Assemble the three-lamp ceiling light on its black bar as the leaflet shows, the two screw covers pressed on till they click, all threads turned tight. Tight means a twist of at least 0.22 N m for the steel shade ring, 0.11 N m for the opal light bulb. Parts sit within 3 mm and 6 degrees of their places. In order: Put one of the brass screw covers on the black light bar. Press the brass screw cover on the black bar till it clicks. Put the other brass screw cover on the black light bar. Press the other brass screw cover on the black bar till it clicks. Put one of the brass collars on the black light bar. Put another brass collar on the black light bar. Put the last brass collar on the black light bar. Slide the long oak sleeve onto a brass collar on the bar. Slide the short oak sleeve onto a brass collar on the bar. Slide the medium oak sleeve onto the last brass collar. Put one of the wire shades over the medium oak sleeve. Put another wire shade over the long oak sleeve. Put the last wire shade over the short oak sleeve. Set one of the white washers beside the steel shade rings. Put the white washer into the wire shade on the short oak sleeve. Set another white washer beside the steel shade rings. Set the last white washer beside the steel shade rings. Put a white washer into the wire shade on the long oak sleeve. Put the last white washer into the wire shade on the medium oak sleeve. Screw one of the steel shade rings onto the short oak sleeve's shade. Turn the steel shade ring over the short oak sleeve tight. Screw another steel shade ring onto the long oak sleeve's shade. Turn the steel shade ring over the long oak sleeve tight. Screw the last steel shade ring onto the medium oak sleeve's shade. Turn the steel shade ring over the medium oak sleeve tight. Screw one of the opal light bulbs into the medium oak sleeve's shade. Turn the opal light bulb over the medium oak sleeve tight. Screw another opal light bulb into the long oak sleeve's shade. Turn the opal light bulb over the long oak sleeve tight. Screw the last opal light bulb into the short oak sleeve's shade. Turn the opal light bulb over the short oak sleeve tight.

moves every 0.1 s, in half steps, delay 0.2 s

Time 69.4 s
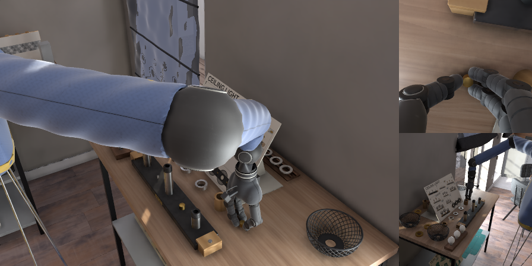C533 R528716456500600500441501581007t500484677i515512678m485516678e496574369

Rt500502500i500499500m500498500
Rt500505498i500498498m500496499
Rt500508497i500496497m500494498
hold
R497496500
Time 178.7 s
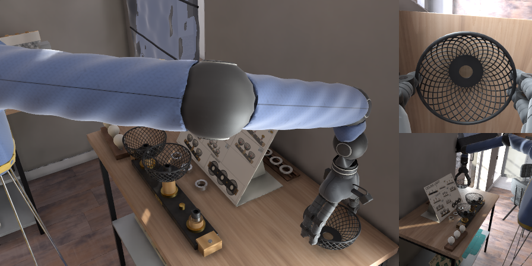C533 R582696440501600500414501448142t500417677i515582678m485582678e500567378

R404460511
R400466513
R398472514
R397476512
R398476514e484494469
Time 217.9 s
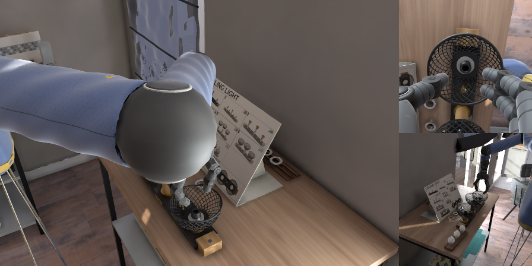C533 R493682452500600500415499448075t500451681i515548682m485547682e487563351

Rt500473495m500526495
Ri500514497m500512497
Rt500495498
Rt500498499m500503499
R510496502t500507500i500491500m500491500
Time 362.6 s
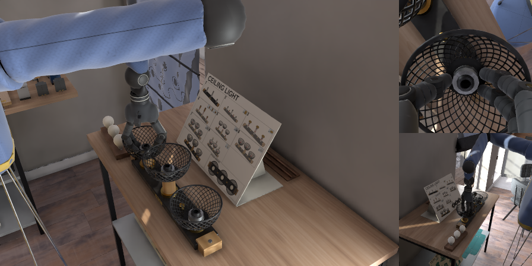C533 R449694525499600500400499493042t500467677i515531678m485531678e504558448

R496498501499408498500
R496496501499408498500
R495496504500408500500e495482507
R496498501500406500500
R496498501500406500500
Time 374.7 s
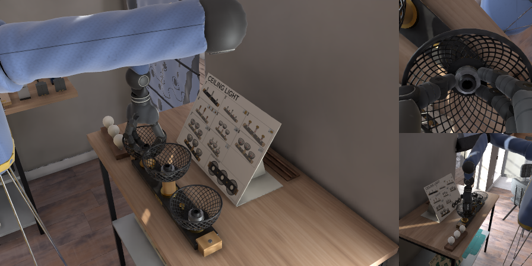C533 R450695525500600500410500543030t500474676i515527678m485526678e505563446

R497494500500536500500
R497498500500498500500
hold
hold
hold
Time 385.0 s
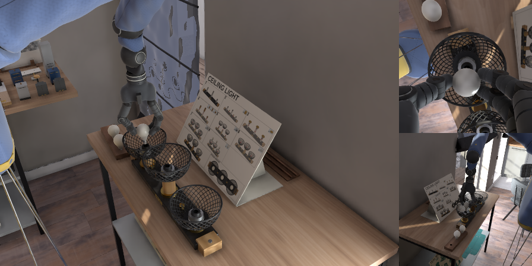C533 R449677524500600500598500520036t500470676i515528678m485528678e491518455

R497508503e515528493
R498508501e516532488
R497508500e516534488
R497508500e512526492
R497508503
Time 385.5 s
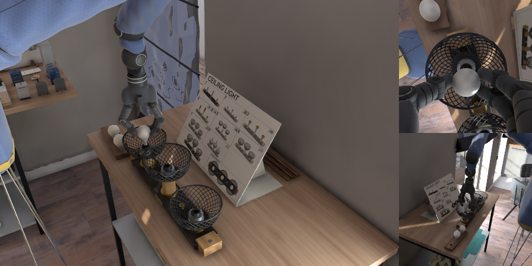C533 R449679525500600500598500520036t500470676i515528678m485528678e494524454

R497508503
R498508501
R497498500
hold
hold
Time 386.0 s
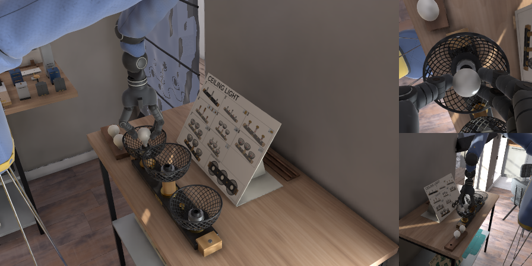C533 R449681525500600500598500520036t500470676i515528678m485528678e495526454

hold
hold
hold
R497500500500540500500
R497500500500582500500t500508498i500493498m500493498
R497500500500596500500m500492498e509522489
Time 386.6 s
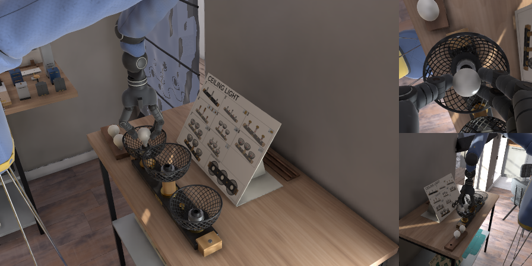C533 R449681525500600500600500508036t500470676i515528678m485528678e496527454

R497500500500598500500
R497500500500598500500
R499500498500596500500m500493498e509522489
R497500500500596500500
R497500500499596498500e509518492
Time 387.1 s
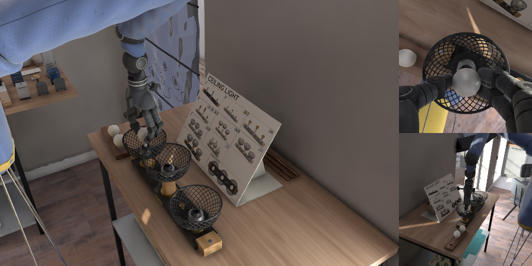C533 R449681525500600501566501425036t500469676i515528678m485528678e498532451

R497500500497596500500
R496500498498596501500e508522491
R496500498500596500500
R496500498500598500500e506520492
R496500498500598500500
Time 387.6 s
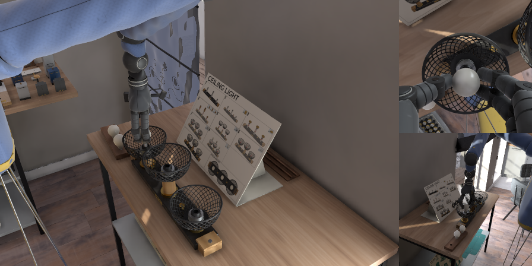C533 R449681525500600501472501404036t500469676i515527678m485527678e500538449

R496500498498596501500
R496500498498594501500e506520492
R496500498498594501500
R496500498498592501500
R496500498498592501500e505518493
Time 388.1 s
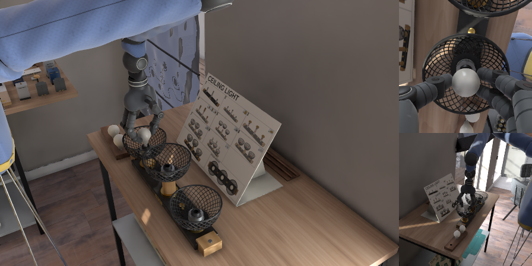C533 R449681525500600501407500464036t500469676i515527678m485527678e502542447

R496500498500592500500
R496500498500592500500
R496500498498592501500e506520489
R496500498498592501500
R494500500500594500500e508518488
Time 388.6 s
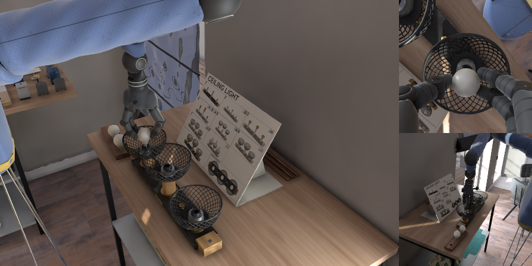C533 R450681525500600500409500541036t500469676i515527678m485527678e503547446

R494500500501592502500
R494500500501592502500e505518488
R496500498501592502500
R494500500500592500500e505516490
R496500501500592500500
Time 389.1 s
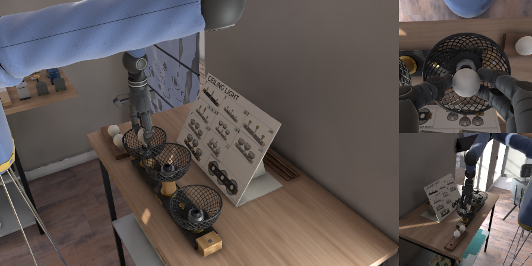C533 R449682524500600500474500597036t500470676i515528678m485528678e504551444

R496500501501592502500
R496500501501568502500t500504499i500497499m500497499e504516489
R497500500500528500500t500499500i500501500m500501500
R494500500500506500500t500498500i500502500m500502500
Rt500497500i500503500m500503500
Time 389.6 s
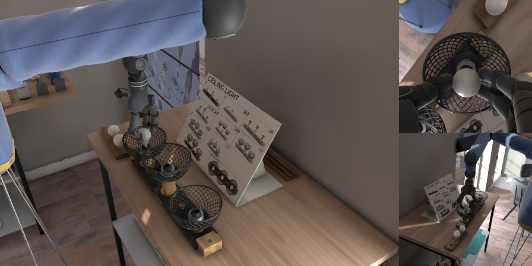C533 R449682524500600500538500592037t500470676i515529678m485529678e504553444

R497498500500474500500t500496500i500504500m500503500
R499496498500436500500t500495500i500505500m500506500
R499496498500414500500m500505500e497486497
R498498501502408499500i500503500m500503500
R498498504502408499500t500499500
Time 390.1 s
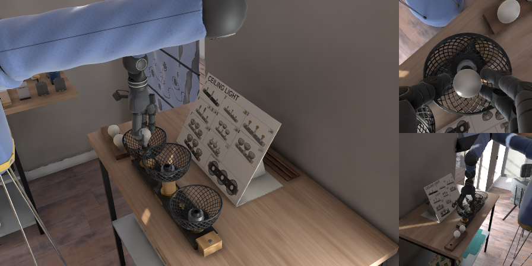C533 R449682524500600500491500600049t500464676i515535678m485536678e504552443

R498496501499406498500e498486501
R498496501499406498500
R498498501500408500500e497486500
R498498501500408500500
R497496503500406500500e497486500
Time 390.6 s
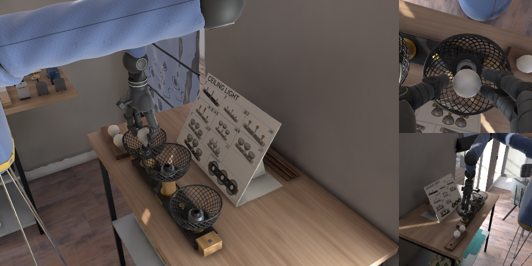C533 R450682524500600500416500555050t500463676i515536678m485536678e503548445

R497498503499406498500
R497498503500408497500e497486503
R497498503500408500500
R497496503500408500500e497486500
R497496503500408500500
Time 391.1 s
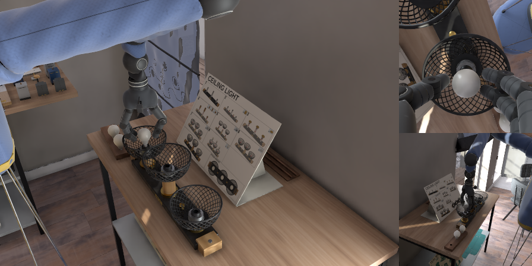C533 R450682525500600500405500469050t500463676i515536678m485536678e502544447

R496498501500406500500e495486504
R496498501500408500500
R496498501502408499500
R496498501502406499500e494486505
R496496501500408500500
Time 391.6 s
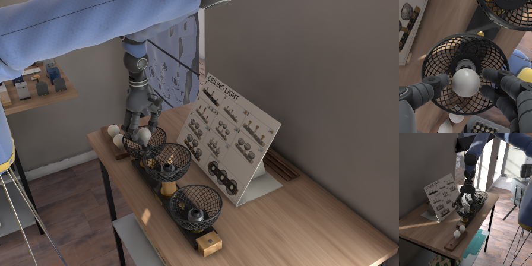C533 R449682525500600500466500406050t500463676i515536678m485536678e501540449

R496496501500408500500
R496498501500406500500e494484505
R496498501500406500500
R496496501502408499500
R496498498502408499500i500499500m500499500e494488502
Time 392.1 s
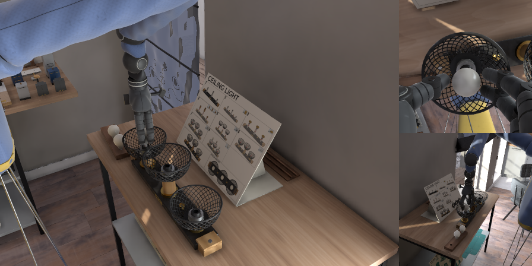C533 R449682525499600500544500410050t500463676i515536678m485536678e498534451

R496498498499408498500t500501500
R496496498499406498500t500504499i500497499m500496499e492484507
R497498500500406500500t500504500i500495500m500495500
R497498500500408500500t500504501m500495500e494484502
R497496500500408500500t500503501i500496500m500496500
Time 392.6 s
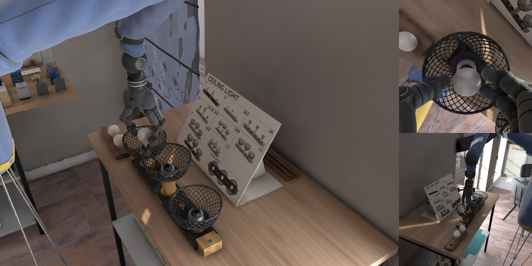C533 R449682525500600500598500479045t500466676i515534678m485533678e496530454

R497496500500432500500t500504500i500496500m500495500
R497498500500470500500t500505500i500499500m500499500
Rt500505500i500501500m500501500
Rt500502500i500498500m500498500
Rt500504499i500495499m500495499
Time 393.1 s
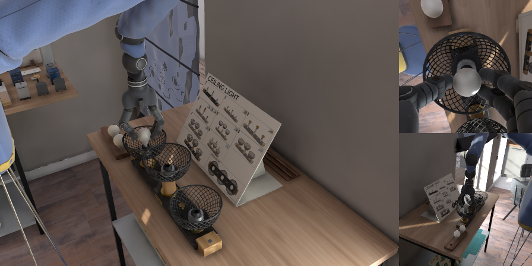C533 R449681524500600500596500527038t500470677i515531678m485530678e495527455

Rt500507497i500491498m500491498
Rt500508497i500492498
R497498503t500509497i500492498m500491498
Rm500492498
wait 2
R495498504500540500500e505508496
R495498504500580500500
R495498504500594500500
R497498503500594500500e509520489
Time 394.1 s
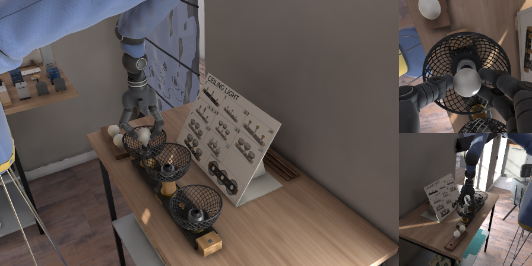C533 R449682525500600500600500498036t500471676i515529678m485528678e496528454

R497498503500594500500
R497498503500596500500
R497498503500594500500e509520487
R497498503500594500500
R497498503500594500500e508518488
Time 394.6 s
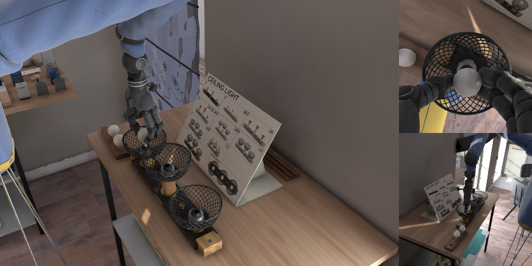C533 R449682525500600500560500420036t500471676i515529678m485528678e498533452

R498498501500594500500
R497498500500594500500
R497498500500594500500e508520488
R497498500500592500500
R497498500500592500500
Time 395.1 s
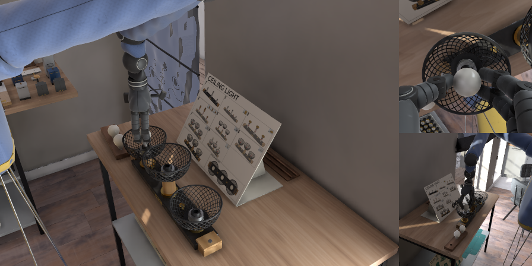C533 R449682525500600500483500401036t500471676i515529678m485528678e500538450

R497498500500592500500e506516489
R497498500500594500500
R497498500500592500500
R496498498500594500500e508520485
R496498498500594500500
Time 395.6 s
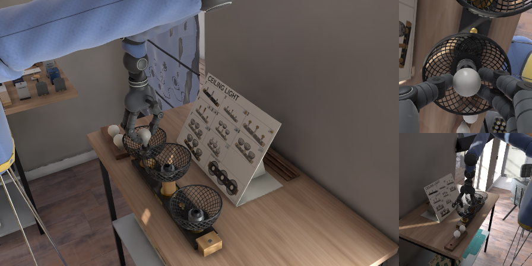C533 R450682525500600500413500451036t500470676i515529678m485528678e502543447

R496498498498594501500e505516490
R496498498498592501500
R494498500500592500500
R494498500500592500500e508520485
R494498500500594500500
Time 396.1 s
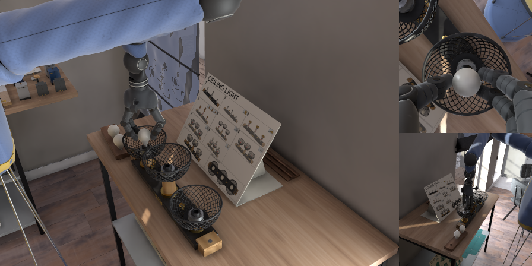C533 R450682525500600500411500546036t500470676i515528678m485527678e503548446

R494498500500594500500e507516486
R494498500501594502500
R494498500500592500500e507518486
R494496500500594500500
R493498501500592500500e505514490
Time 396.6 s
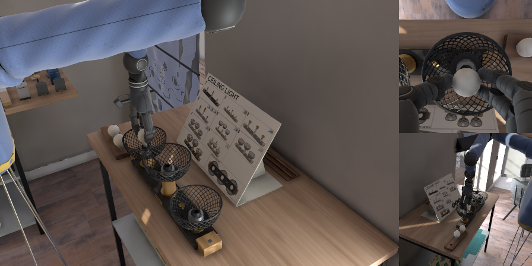C533 R450682524500600500472500596035t500470676i515528678m485528678e504552444

R493498501500586500500t500507498i500496499m500495499
R493496501500552500500t500502500i500499500m500498500
Rt500499500i500501500m500501500
R494498502500502500500t500498500i500502500m500502500
R496498501500494500500t500496500i500503500m500503500
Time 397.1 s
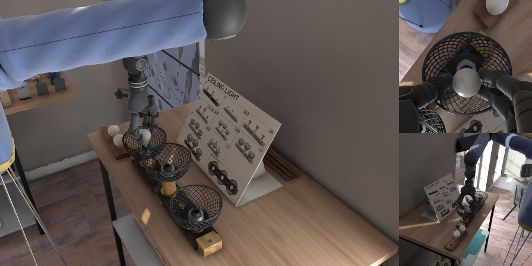C533 R449682524500600499539501592037t500470677i515529678m485529678e505555444

R497496500502460499500t500495500i500504500m500504500e499494493
R498496501502424499500t500495500i500505500m500506499
R498498501500408500500e499488496
R500498500500406500500m500503500
R498498501500408500500t500499500e497488500
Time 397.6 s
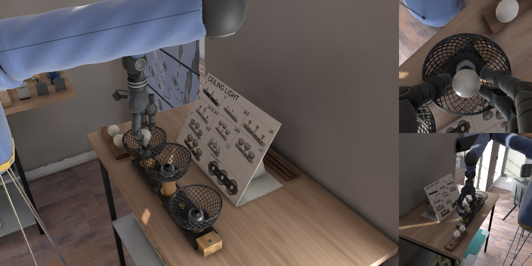C533 R449682525500600500501500600048t500464677i515534678m485534678e504552444

R498498501499408498500
R500498503499406498500e498486501
R498498501500408500500
R497496503500408500500e497486500
R497496503500406500500
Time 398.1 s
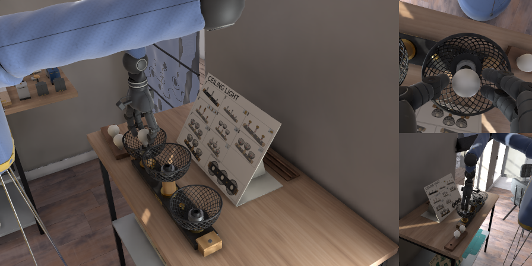C533 R450682525500600500423500563051t500463677i515536678m485536678e503549445

R497498503500406500500e497486503
R496498501500406500500
R497498503502408499500
R498498501500408497500e495486504
R497498500499406498500
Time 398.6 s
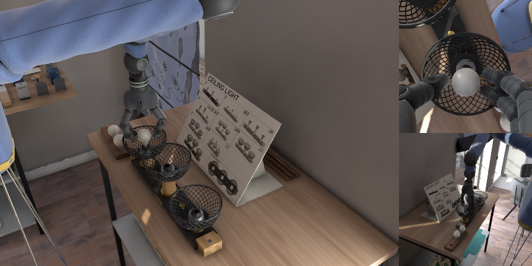C533 R449682525499600500402499479051t500463677i515536678m485536678e502544447

R494496502500406500500e494484505
R494496502500406500500
R496498501500406500500e495486504
R497498503500408500500
R497496503502408499500e496486501
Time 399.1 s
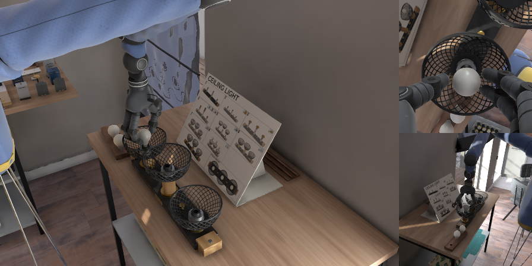C533 R449682525500600500456500410051t500463677i515536678m485536678e500539450

R496498498502408499500
R494498500500408500500e495486504
R496498501500408500500
R496498501500406500500e494484505
R496498498500406500500t500503500i500497500m500496500
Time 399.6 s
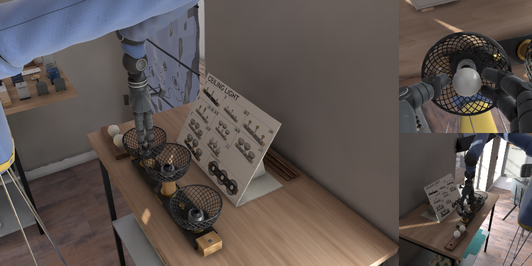C533 R449682525500600500550500413051t500463677i515536678m485536678e499534452

R497496500500408500500i500498500m500497500
R496496498500408500500t500503500i500497500m500497500e493482504
R496498498500408497500t500505500i500495500m500495500
R497498500500408497500t500505500m500495500
R497498500500414500500t500505500i500495500m500495500e494488502
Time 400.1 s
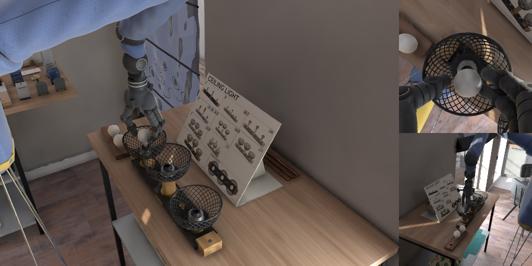C533 R449682525500600500597500476045t500465677i515533678m485533678e496529455

R497496500500448500500t500505500i500495500m500500499
R497496500500482500500t500501500i500499500m500499500
Rt500503499i500498499m500496499
Rt500506498i500495499m500493499
R497498503500506500500
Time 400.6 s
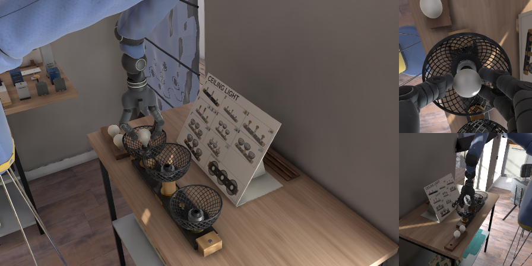C533 R449682525500600500596500527038t500470677i515530678m485530678e495527456

R497498503500540500500t500507498i500495499
R497496503500576500500
R497496503500590500500t500507498i500494498m500493498e511520488
R497498503500594500500t500508497
R497498503500594500500t500509497i500493498m500492498e508518491
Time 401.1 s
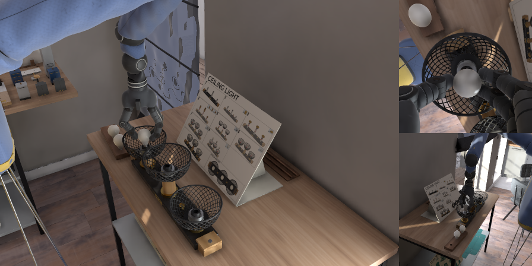C533 R449682525500600500599500488036t500471677i515529678m485529678e497530454

R498496501500592500500
R498496501500594500500
R498496501500594500500e511518482
R497496500500592500500
R497496500500592500500
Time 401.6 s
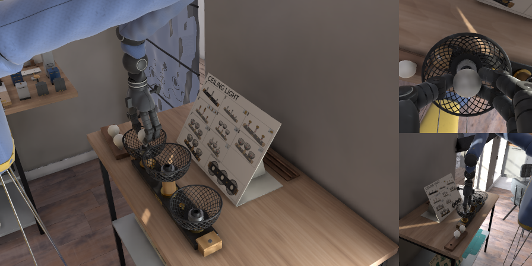C533 R449683525500600500552500415035t500471676i515529678m485529678e499535452

R499496498500594500500e508518485
R499496498500594500500
R497496500500592500500e508518485
R497496500500592500500
R496496498500594500500e506518489
